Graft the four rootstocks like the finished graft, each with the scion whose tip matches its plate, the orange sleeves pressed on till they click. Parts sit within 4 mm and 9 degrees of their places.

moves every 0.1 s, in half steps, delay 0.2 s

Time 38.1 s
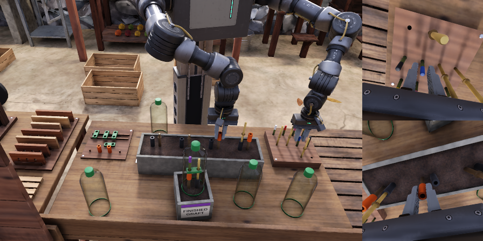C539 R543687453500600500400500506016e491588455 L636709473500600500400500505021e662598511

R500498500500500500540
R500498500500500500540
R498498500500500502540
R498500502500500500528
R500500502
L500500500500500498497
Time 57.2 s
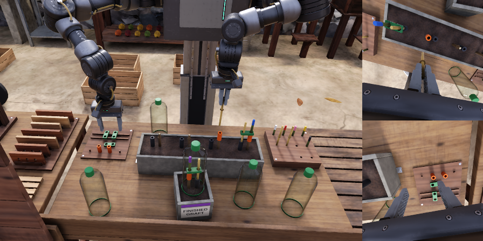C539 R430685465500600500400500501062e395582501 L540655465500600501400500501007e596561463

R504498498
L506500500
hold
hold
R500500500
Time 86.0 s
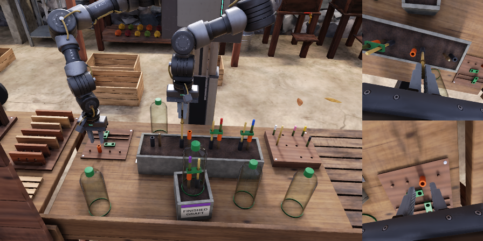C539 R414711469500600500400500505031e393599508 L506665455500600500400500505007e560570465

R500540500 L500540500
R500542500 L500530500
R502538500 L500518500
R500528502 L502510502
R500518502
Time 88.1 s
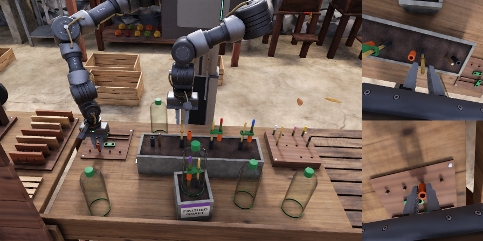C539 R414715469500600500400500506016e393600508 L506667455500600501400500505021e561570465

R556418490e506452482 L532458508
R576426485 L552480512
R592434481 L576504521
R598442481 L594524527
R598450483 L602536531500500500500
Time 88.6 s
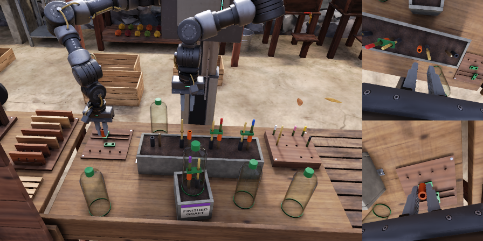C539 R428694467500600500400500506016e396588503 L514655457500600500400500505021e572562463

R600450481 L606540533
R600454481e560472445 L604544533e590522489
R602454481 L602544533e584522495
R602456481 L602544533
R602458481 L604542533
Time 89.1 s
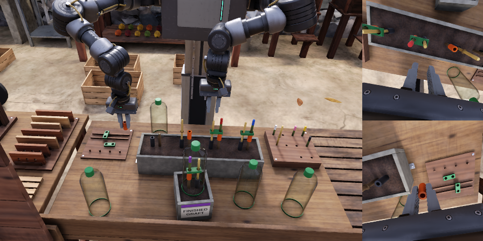C539 R454681462500600500400500505016e411582490 L540665466500600500400500505021e596568459

R594466483 L604542535
R584474485 L604540535
R566490489 L602538535500500500500e596528521
R548504492 L604536535e600526529
R526512496 L604536537
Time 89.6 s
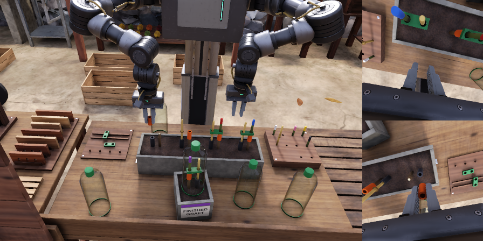C539 R478672458500600500400500505016e429579480 L567676475500600500400500506021e620576462

R510514498 L602534535e612542549
R502512500 L604532537e617548565
L604532535e615538575
L602534537e611538587
L594536533e603538593
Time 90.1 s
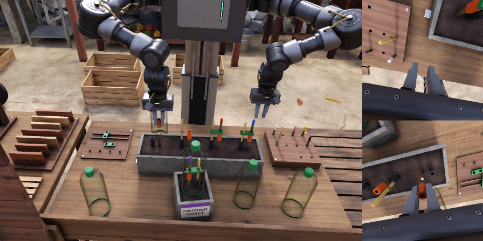C539 R483675457500600500400500505016e433581479 L595685484500600500400500506021e650586477

L574538527498500500500e575530579
L552538518
L528532510
L510522502
L500512500
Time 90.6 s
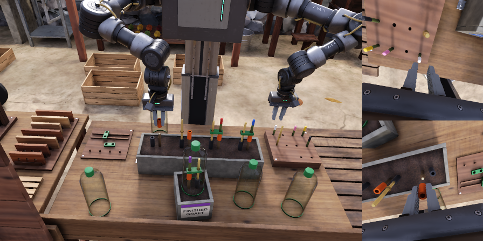C539 R484674457500600500400500505016e433581479 L615695491500600500400500506021e667594495

R500500500
hold
hold
R500508498 L500498500
R500518496
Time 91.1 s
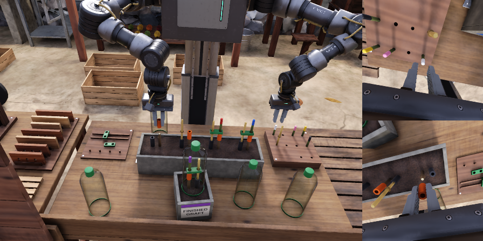C539 R483674457500600500400500505016e433581479 L615698491500600500400500506021e667595495

R498526496
R500528496
R500524498
R500520500
R500518500
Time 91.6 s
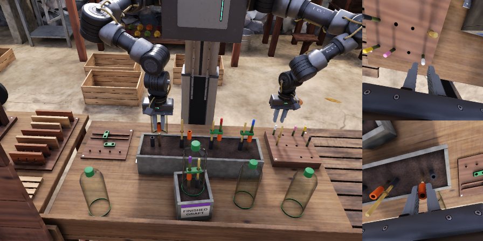C539 R483680456500600500400500505016e434585479 L615697491500600500400500506021e667594495

R500518500
R500516500
R500514500
R500508500
hold
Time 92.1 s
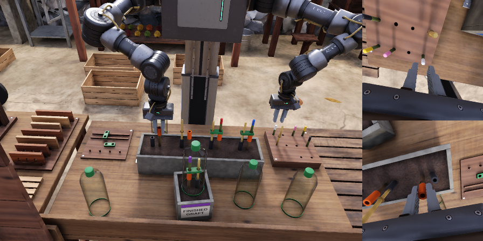C539 R483685456500600500400500505016e434588479 L615697491500600500400500506021e667594495

hold
R500506502 L498508500
R500512502 L498516500
R500518500 L498528502
R500518500 L498536500
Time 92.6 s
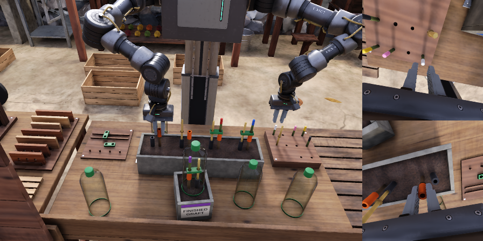C539 R483687456500600500400500505016e435589479 L615699491500600500400500506021e667596495

R500520500 L500538500
R500524502 L500536498
R500524502500500500500 L500528498
L498518498
R500516502
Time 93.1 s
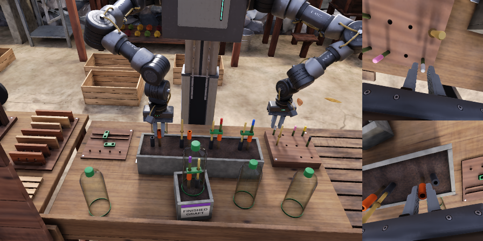C539 R483687456500600499400500506016e435590479 L615708492500600500400500506021e665601494

R500510502
R500502502 L500500496
R502498502
R502496502
L500498502
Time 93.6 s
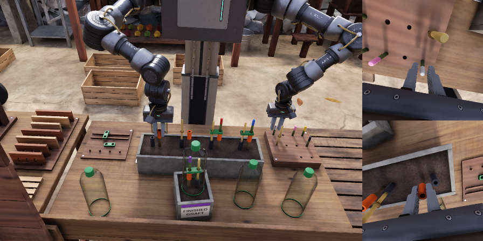C539 R483687456500600500400500506016e435590479 L614709491500600500400500506021e665602494

hold
hold
hold
R500500502500500500500
hold
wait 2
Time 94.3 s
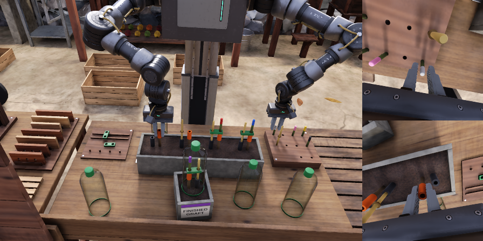C539 R483687456500600500400500506016e435590479 L615709492500600500400500506021e665602494

R500500500
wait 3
R500500500500500500540 L500500500502500500487
R500500500500500500540
R500500500500500500540
R500500502500500500532
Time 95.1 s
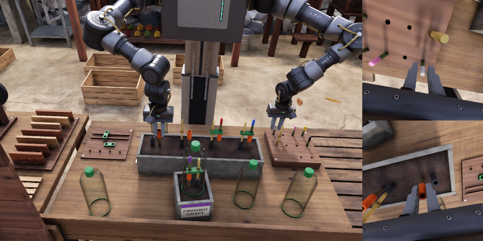C539 R483687456500600500400500506030e435590479 L615709492500600500400500506021e665602494

hold
hold
R500496500 L500496500500500500497
R500484500 L500486500
R500468500 L500472500
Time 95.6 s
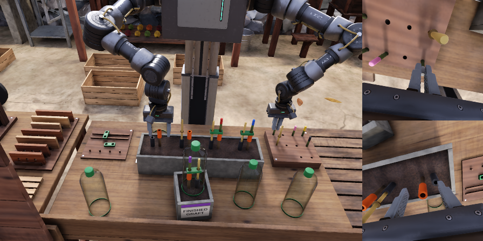C539 R483687456500600500400500506062e435590479 L615709492500600501400500506008e665602494

R500446500 L500450500
R498430502500496500500 L498430500
R490420506500490500500 L496414496
R478424514500482500500e478418512 L488408488
R462436522500474500500e468422518 L472410470e482444468
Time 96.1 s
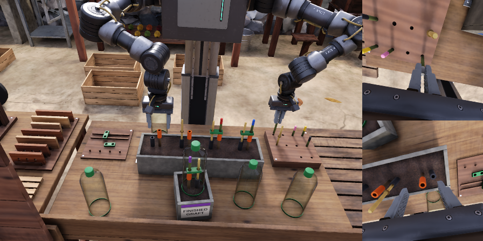C539 R483673457500600500400500502062e432580479 L614694491499600500400499506008e667593495

R448452530502468500500 L456414454e462436450
R434474537502464500500 L441420441
R424494541502462500500 L431428437
R422506543500462500500 L425434439
R426516541500462500500 L420440443
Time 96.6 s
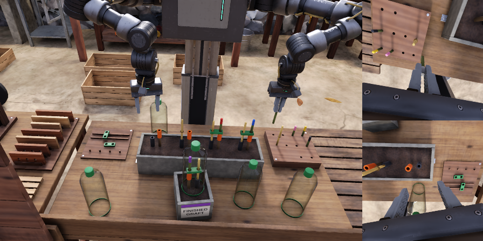C539 R468662465500600500404500473062e418567487 L603672479499600500400499506008e658578483

R430524543500462500500 L416442445e416438447
R432532541500462500500 L414444449e408432453
R432538539500462500500 L412444451e410442461
R432544539500462500500e444534548 L406444455e412452467
R436548537500462500500 L404450461
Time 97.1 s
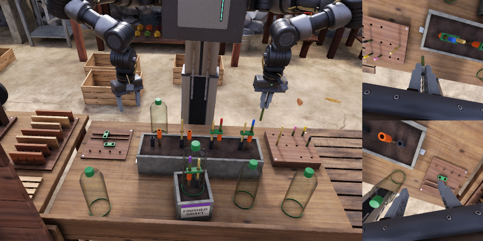C539 R449669475500600499419500442062e401571499 L581657465500600500400500505008e636563470

R440550537502462500500 L402450465e406450479
R442552535500462500500 L402452469e402444487
R444556534500462500500 L400454473e402454491
R446560534500462500500 L396458481e404470493
R448562530500462500500 L394462485e400476497
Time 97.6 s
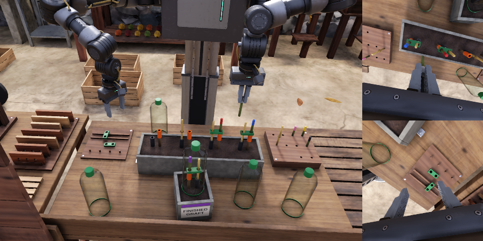C539 R433683485500600500444500417062e389581511 L555644456500600501400500505008e610551465

R452566528500460500500 L390472491
R456568526500460500500e480542536 L390484497
R460568524498462500500e484548536 L396500503
R466564520498466500500e488546532 L410520507
R476554516500472500500e494540522 L430544511
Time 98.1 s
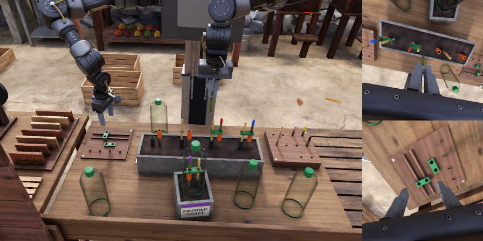C539 R421700492500600500476500403062e383591520 L526638453500600501400500505008e583548465

R486544510500478500500e500530510 L450560510
R494530504500486500500 L470566506
R500518500500492500500 L486560504
R500508500500496500500 L496544502
L500526502
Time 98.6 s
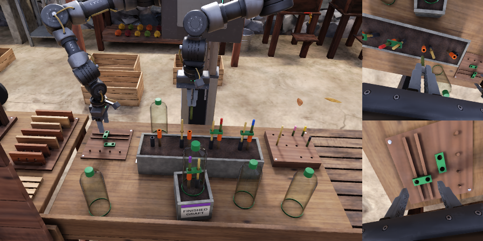C539 R417711494500600501493501400062e383598523 L514652455500600501400500505008e570559464

L500510502
hold
hold
hold
R502506500 L500510496
R502516502 L498522492
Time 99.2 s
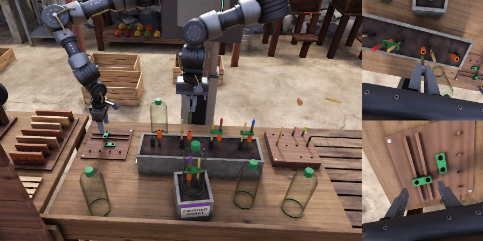C539 R417711494501600500494500400062e383599523 L514656456500600500400500505008e569561463

R500530502 L498530492
R500538502498500502500 L498530494
R502540500 L500526496
R502536502 L500522498
R500526502 L502522502
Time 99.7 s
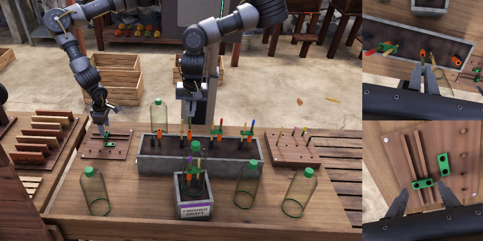C539 R417718494500600500494500400062e385604522 L513662454500600501400500505008e568566463

R500516500 L502522502
R500508500 L502528502
L500532498
hold
hold
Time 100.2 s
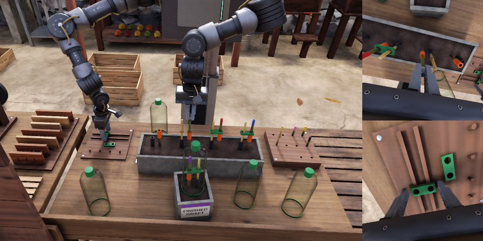C539 R417723495500600499494499400062e386606521 L513665454499600500400499505008e568568463

hold
hold
hold
R498502492
R498502490
hold
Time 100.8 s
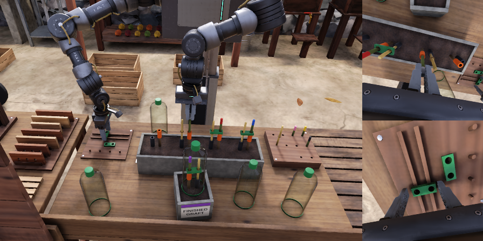C539 R417723495500600499494499400062e386606521 L513665454500600500400500505008e567568463

hold
hold
L502524498
L502518498
L502514496
L502508496
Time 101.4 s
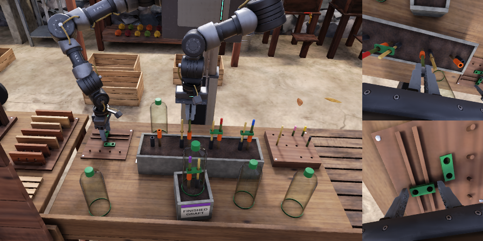C539 R417723494500600499494499400062e386606521 L513665454500600500400500506008e568568463

hold
hold
L500500498
hold
hold
hold
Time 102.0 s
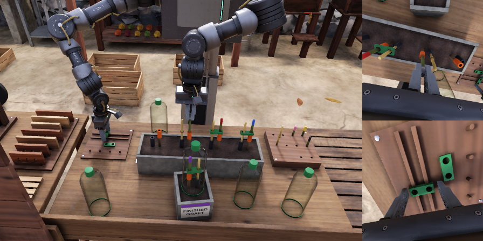C539 R417723494500600499494499400062e386606521 L513665454500600501400500506008e568568463

hold
R500500500500500500482 L500500502500500500512
hold
L502502500
hold
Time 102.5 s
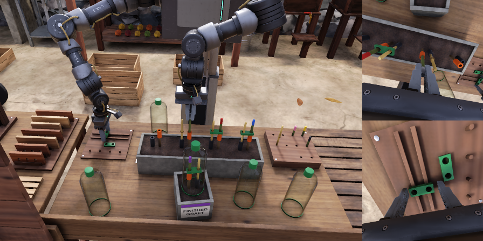C539 R417723494500600499494499400062e386606521 L513664454500600501400500506019e568568463

hold
L500500500
R500498500500500500494 L500498500
R500488500 L500490500
R502472500 L500476500
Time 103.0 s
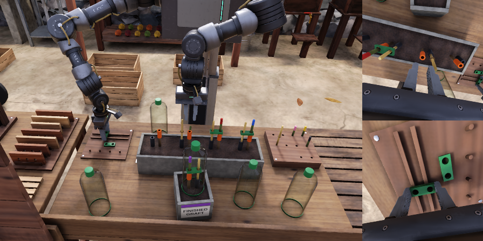C539 R417723494500600499494499400049e386606521 L513665454500600501400500506020e568568463

R502448500500502500500 L502452500
R506426498500506500500 L506432502
R520412494502514500500 L516434504502498500500
R534408486502522500500 L526448508504494500500
R548412478502530500500 L550472510506490500500
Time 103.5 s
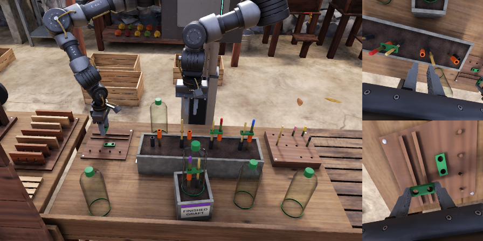C539 R417711493500600499491499400049e383598523 L514654454500600501400500505020e571560463

R560420473500536500500 L572494513508488500500
R568428471500538500500e528464448 L594516515510484500500
R572432471502538500500 L604528519512480500500
R576436469502538500500 L608536519514478500500e608528491
R578440467502538500500 L608540519514478502500e610530499
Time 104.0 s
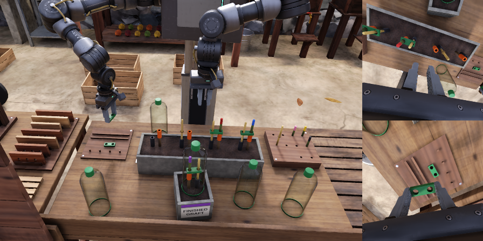C539 R432689487500600499462499408049e388588513 L531650458499600507400499494020e591560461

R578442465500538500500 L608540517514476502500
R580444467500538500500 L606538517514478502500
R582446467500538500500e569444437 L606538515514478502500
R582448465500538500500e577440439 L608538515514478504500
R584448465500538500500e576448447 L608536515514478504500
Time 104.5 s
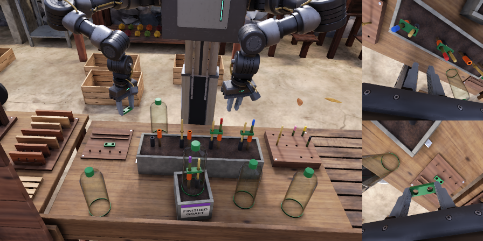C539 R452673479500600500433500426049e403578496 L559660462494598519404499474020e621569463

R584452465500538500500e580448453 L608534513512478504500
R584452465500538500500e584452457 L606532511512478504500
R584456465500538498500e578464465 L606532511512478506500
R586458465500538498500e580470469 L606532511512478506500
R586460463500538500500e588458473 L606532509512478506500
